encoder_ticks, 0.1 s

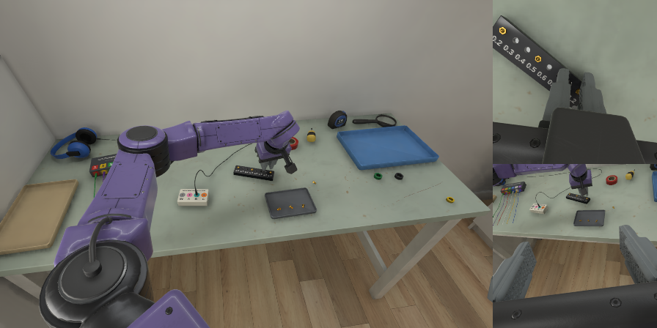R joints 142 74 67 135 125 43 -28, 389 -70 371, 28 86 -43, 94 -33 -5, 94. L joints 80 59 92 83 36 98 -121, 590 436 44, 15 30 -94, 89 -46 0, 15. Torso joints 698. Camera 109 58 619, 52 51 -69, 70 -71 0
3666,2894,2805,3580,3475,2539,1731,94,2961,2721,3090,2989,2455,3168,668,15,698

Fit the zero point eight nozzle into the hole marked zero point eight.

3666,2894,2805,3580,3475,2539,1731,94,2955,2701,3092,2977,2451,3167,678,15,698
